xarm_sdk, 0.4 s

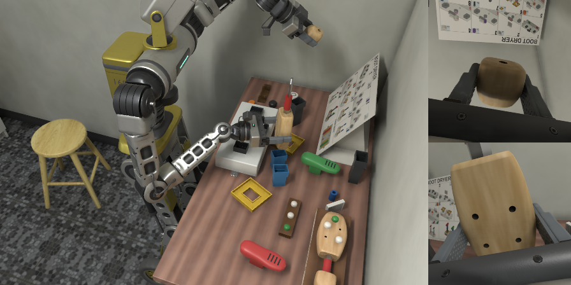R 447 19 205, 94 33 0, 33 -94 1, 83. L 478 240 434, 73 27 -62, -11 95 28, 54. Base. Camera 479 -916 1037, -20 68 -70, 96 28 -1
right.set_servo_cartesian([447.1, 19.3, 205.0, 77.7, -89.6, 121.8])
right.set_gripper_position(642)
left.set_servo_cartesian([477.7, 239.7, 433.8, 156.2, 47.0, 168.9])
left.set_gripper_position(415)
base.move(0.0, 0.0, 0.0)

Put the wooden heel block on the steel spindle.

right.set_servo_cartesian([446.9, 19.1, 206.2, 56.2, -89.6, 143.4])
right.set_gripper_position(565)
left.set_servo_cartesian([462.2, 144.4, 445.9, 159.1, 62.3, 174.7])
left.set_gripper_position(339)
